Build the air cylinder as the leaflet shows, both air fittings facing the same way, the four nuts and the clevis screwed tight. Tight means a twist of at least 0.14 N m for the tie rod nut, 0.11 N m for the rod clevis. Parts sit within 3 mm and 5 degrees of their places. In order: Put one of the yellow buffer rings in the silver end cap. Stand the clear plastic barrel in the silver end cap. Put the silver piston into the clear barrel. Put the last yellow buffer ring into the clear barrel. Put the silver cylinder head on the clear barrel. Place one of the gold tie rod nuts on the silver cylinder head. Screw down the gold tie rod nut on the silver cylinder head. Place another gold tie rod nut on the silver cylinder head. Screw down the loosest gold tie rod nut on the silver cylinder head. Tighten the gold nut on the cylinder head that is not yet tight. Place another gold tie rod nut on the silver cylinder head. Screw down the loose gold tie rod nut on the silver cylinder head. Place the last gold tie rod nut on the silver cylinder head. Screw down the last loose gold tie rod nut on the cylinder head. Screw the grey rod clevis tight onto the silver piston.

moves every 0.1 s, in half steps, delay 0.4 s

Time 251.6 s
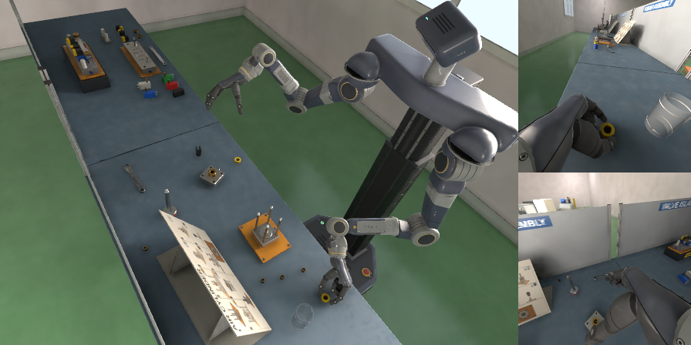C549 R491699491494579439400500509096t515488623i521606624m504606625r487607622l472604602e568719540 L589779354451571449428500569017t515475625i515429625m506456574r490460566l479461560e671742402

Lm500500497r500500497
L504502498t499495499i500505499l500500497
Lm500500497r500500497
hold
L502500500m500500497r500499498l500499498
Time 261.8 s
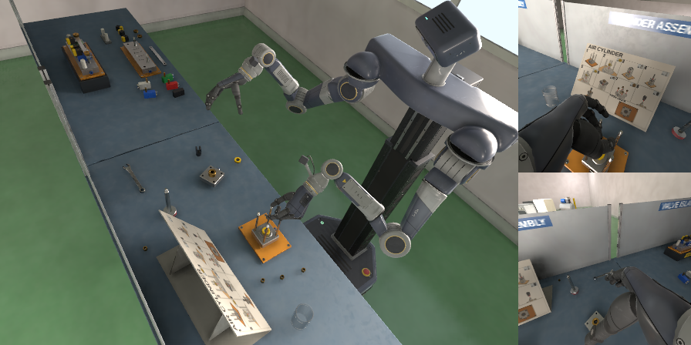C549 R491699491494579439400500509096t515488623i521606624m504606625r487607622l472604602e568719540 L538735409431571514520500598018t515476625i522422626m506464601r490462559l479462554e635729383

Lt500513501i500489501m499486511r500500501l500500501
Lt500522502i501477501m499460524r500499503l500500502
Lt501530499i502476499m501441522r500500503l500500503
Lt501524497i502480497r500498505
Lt500515496r500499504l501500502
Lt500507498m501484499l501500502
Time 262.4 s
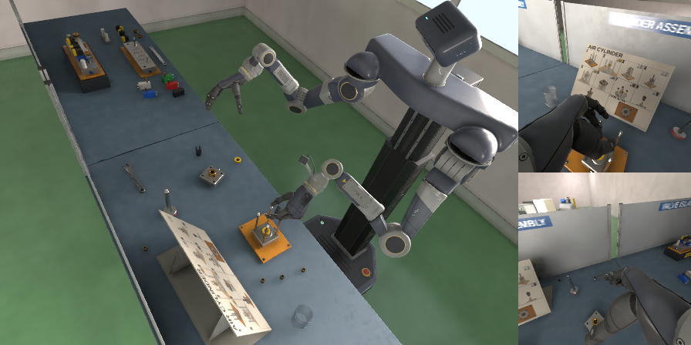C549 R491699491494579439400500509096t515488623i521606624m504606625r487607622l472604602e568719540 L538735409431571514520500598023t515479625i522422626m505461604r490462559l479462554e635729383

hold
Lt500499500i500501500m500498499r500499501l500499502
L513498475502494500500t500485501i500509500m500510499r500499501
L527498437502482500500i500511500
L536498411500474500500t500492501i500509500m500511500e534510489
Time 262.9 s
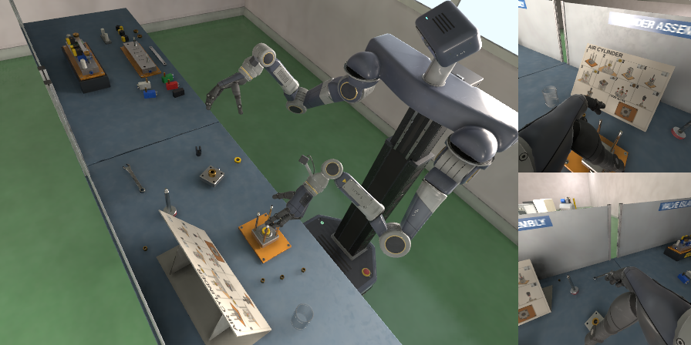C549 R491699491494579439400500509096t515488623i521606624m504606625r487607622l472604602e568719540 L538735409431571514520500598096t515511623i524396625m506401626r490461565l479462558e635729383

L538498406500472500500t500496500m500505500e533506487
L538498406500472500500t500493500m500502500e530506489
L536498407500472500500t500482500i500506500m500505500r500500498l500500498e528506493
L536500409500472498500t500494501i500501500m500503500r500500499l501500500e526504493
L536502407500472498500t500505500i500501499m500501500r500500501e522502493
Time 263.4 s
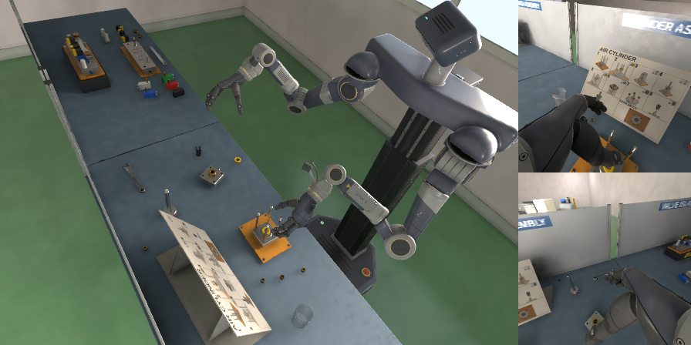C549 R491699491494579439400500509096t515488623i521606624m504606625r487607622l472604602e568719540 L542735397430571506509500600078t515499624i523407625m506406625r490460566l479461560e640731382

L536506407500472500500r500500501l500500501e522504493
L536512407500472500500e522504495
L536520409500474500500e520504497
L534528411500474500500e520504499
L534538417500474500500e516502501
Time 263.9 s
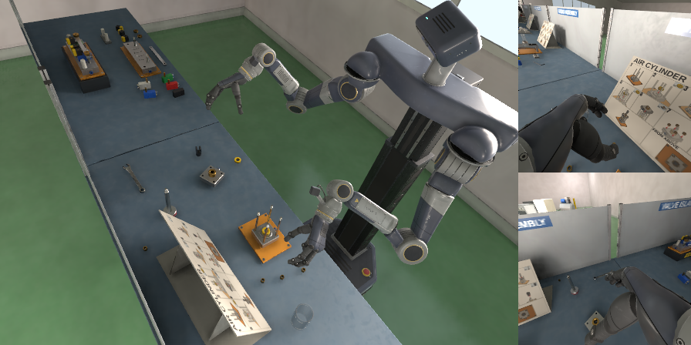C549 R491699491494579439400500509096t515488623i521606624m504606625r487607622l472604602e568719540 L552735371431571488482499598064t515490625i523410626m506411625r490460565l479461559e649732380

L531544421500476500500
L527550435500480498500
L518554457500486500500
L511542476
L506518492500498500500
